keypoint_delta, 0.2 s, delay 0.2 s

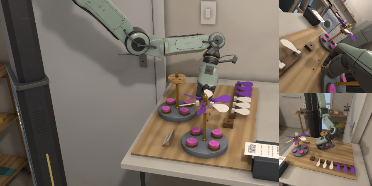R 242 700 1372, -17 98 4, -26 -1 -96, 0, tips 19 42 148, 22 68 150, 8 54 76, -13 52 67. Base. Camera 1622, -3 42 91, 100 6 0

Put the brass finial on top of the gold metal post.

R520491527464494489475492478t502513496i502487495m500499500r500500500 B500500500
